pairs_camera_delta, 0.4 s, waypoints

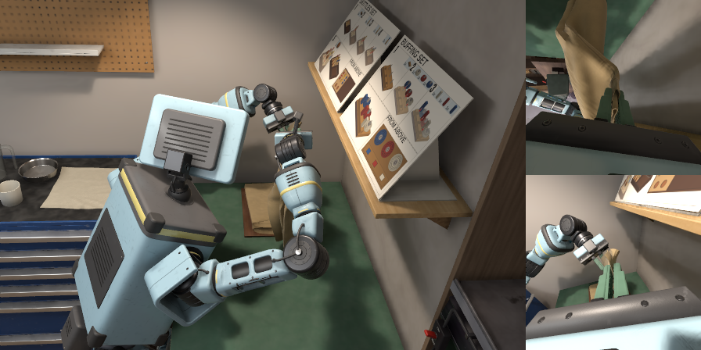R 108 -139 1479, 15 -35 93, 99 -2 -16, 5. L 103 -116 1638, 45 86 -22, 89 -44 12, 8. Base. Camera 1241, 4 -83 -56

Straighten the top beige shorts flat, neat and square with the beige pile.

R: position x=+3 y=+1 z=+0 rotation rx=+4.1 ry=-0.8 rz=+2.5 grip=-5 | L: position x=+0 y=-19 z=+2 rotation rx=+3.8 ry=+1.8 rz=-7.4 grip=-3 | base forward=+0 left=+0 turn_left=+0.0
